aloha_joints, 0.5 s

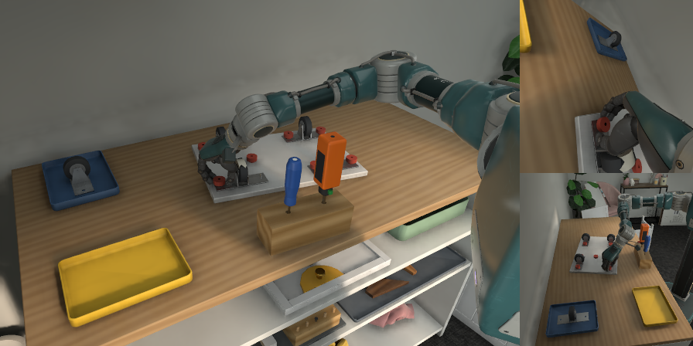R joints 83 56 -95 101 47 -65 53, 604 -256 36, -1 -21 -98, 100 0 -1, 30, tips 16 24 123, 24 69 125, 5 70 125, -9 40 64, -21 40 57. Torso joints 615. Base. Camera 232 443 557, 30 -79 -54, -93 -37 3
[1.447, 0.980, -1.654, 1.760, 0.823, -1.131, 0.917, 0.31, 0.016, 0.024, 0.123, 0.024, 0.069, 0.125, 0.005, 0.070, 0.125, -0.009, 0.040, 0.064, -0.021, 0.040, 0.057, 0.615, 0.000, 0.000, 0.000]

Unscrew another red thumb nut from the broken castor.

[1.421, 0.632, -1.579, 1.385, 0.905, -1.844, 1.783, 0.31, 0.015, 0.025, 0.124, 0.023, 0.068, 0.125, 0.007, 0.068, 0.125, -0.009, 0.040, 0.065, -0.021, 0.039, 0.059, 0.614, 0.000, 0.000, 0.000]
